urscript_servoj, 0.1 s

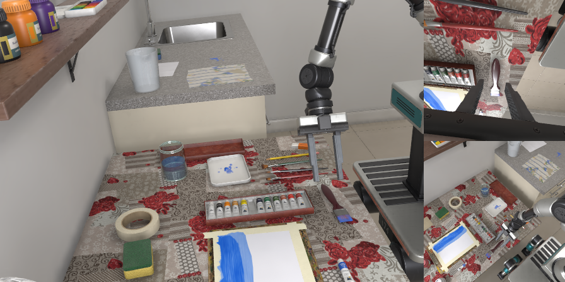R joints 94 36 7 126 61 32 -144, 180 -388 808, 53 -1 -85, 3 100 0, 52. Torso joints 158. Camera 1195 -662 1432, -90 -2 -43, 2 99 -10
servoj([1.6458, 0.6310, 0.1297, 2.1933, 1.0696, 0.5585, -2.5046])
rq_move(152)
set_torso([0.158])

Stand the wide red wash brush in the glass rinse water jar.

servoj([1.6824, 0.7615, 0.1476, 2.1158, 1.0391, 0.5902, -2.6301])
